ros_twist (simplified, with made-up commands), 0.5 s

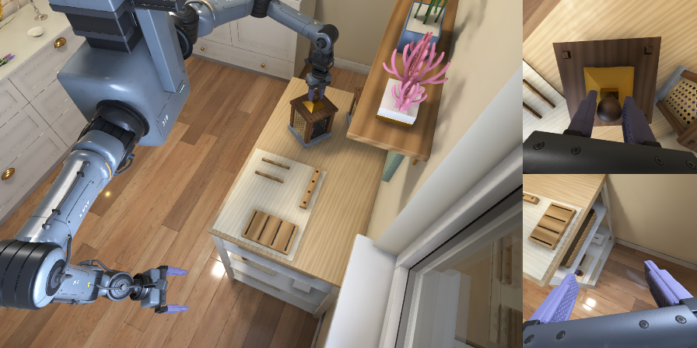R 212 -456 1062, 58 24 -77, 37 -93 -1, 94. L 491 463 1045, 0 0 -100, 86 50 0, 37. Base. Camera 507 -608 2045, -13 52 -84, 97 23 -2

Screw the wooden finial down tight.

right_twist: {linear: {x: 0.000, y: 0.000, z: 0.000}, angular: {x: 0.00, y: 0.00, z: 0.00}}
right_gripper: {position: 0.094}
left_twist: {linear: {x: 0.000, y: 0.000, z: 0.000}, angular: {x: -0.01, y: -0.01, z: 1.99}}
left_gripper: {position: 0.037}
cmd_vel: {linear: {x: 0.000, y: 0.000}, angular: {z: 0.000}}
